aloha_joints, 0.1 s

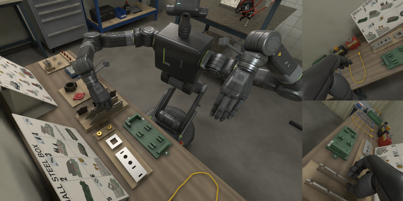R joints 95 44 -79 91 109 -69 -34, 518 -124 934, -1 1 -100, 19 98 0, 14, tips 15 32 124, 24 61 126, 6 61 125, -10 40 66, -21 39 60. L joints 152 75 -95 115 100 -99 41, 372 340 1158, 0 0 -100, -100 0 0, 96, tips 15 12 123, 21 -106 124, 4 -106 125, -13 -107 122, -28 -104 102. Torso joints 209. Base. Camera 837 361 1598, -55 -37 -75, -60 80 4
[2.655, 1.305, -1.652, 2.006, 1.740, -1.735, 0.712, 1.00, 0.015, 0.012, 0.123, 0.021, -0.106, 0.124, 0.004, -0.106, 0.125, -0.013, -0.107, 0.122, -0.028, -0.104, 0.102, 1.661, 0.764, -1.375, 1.590, 1.909, -1.198, -0.597, 0.15, 0.015, 0.032, 0.124, 0.024, 0.061, 0.126, 0.006, 0.061, 0.125, -0.010, 0.040, 0.066, -0.021, 0.039, 0.060, 0.209, 0.000, 0.000, 0.000]

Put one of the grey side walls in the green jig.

[2.655, 1.305, -1.652, 2.006, 1.740, -1.736, 0.712, 1.00, 0.015, 0.012, 0.123, 0.021, -0.106, 0.124, 0.004, -0.106, 0.125, -0.013, -0.107, 0.122, -0.028, -0.104, 0.102, 1.630, 0.769, -1.383, 1.605, 1.878, -1.165, -0.604, 0.15, 0.015, 0.032, 0.124, 0.024, 0.061, 0.126, 0.006, 0.061, 0.126, -0.011, 0.040, 0.066, -0.021, 0.039, 0.060, 0.209, 0.000, 0.000, 0.000]
